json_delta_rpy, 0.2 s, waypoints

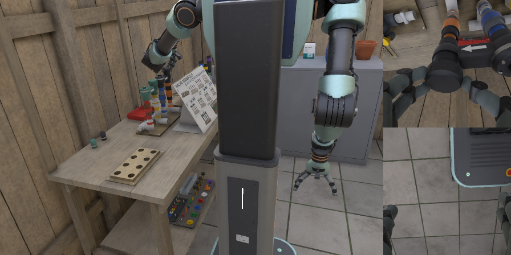R 119 -236 685, 0 0 -100, 0 100 0, 126, tips 0 -75 146, 12 74 147, -12 74 147. L 522 606 1073, 17 43 -88, -96 26 -6, 39, tips 0 26 145, 12 -32 146, -12 -29 146. Base. Camera -896 -161 1451, 82 37 -43, 37 -92 -8

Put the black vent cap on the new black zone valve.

{"right": {"position": {"x": 0.0, "y": 1.0, "z": 1.0}, "rotation": {"roll": -0.2, "pitch": 0.1, "yaw": -0.1}}, "left": {"position": {"x": -0.8, "y": 3.2, "z": -4.1}, "rotation": {"roll": -0.4, "pitch": 0.7, "yaw": -26.8}, "grip": 0.20, "thumb": {"thumb_x": 0.0, "thumb_y": -32.5, "thumb_z": -14.3}, "index": {"index_x": 0.0, "index_y": 27.9, "index_z": -8.7}, "middle": {"middle_x": 0.0, "middle_y": 31.3, "middle_z": -11.2}}, "base": {"forward": 0.1, "left": 0.3, "turn_left": -0.1}}
